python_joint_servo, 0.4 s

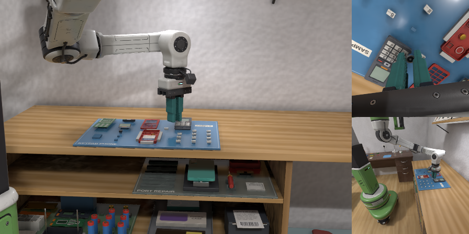R joints -51 63 90 93 -63 -91 -103, 796 -7 44, 1 0 -100, -88 47 -1, 15. Torso joints 447. Base. Camera -453 -466 366, 91 33 -23, 34 -94 1
arm.servo_j([-0.890, 1.101, 1.572, 1.618, -1.095, -1.587, -1.804])
arm.gripper.move(0.015)
torso.move(0.447)
base.move(0.000, 0.000, 0.000)

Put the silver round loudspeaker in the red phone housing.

arm.servo_j([-1.137, 1.087, 1.680, 1.831, -1.074, -1.600, -1.794])
arm.gripper.move(0.013)
